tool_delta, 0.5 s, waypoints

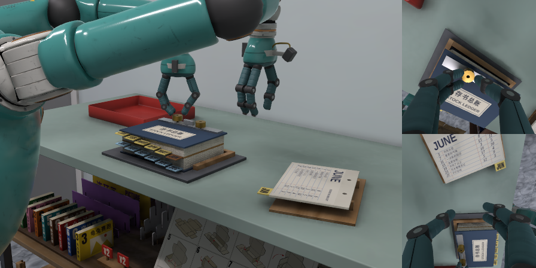R 128 237 1053, 0 100 0, -64 0 -77, 50, tips 0 -34 146, 12 33 147, -12 33 147. L -57 296 1264, 0 100 0, 98 0 -18, 18, tips 0 18 146, 12 -17 147, -12 -17 146. Base. Camera 406, 0 28 96, 100 -1 0

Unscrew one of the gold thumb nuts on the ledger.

R499500500500500500499t500500500i500500500m500500500 L498498500501500630499t500499499i500500500m500500500 B500500500
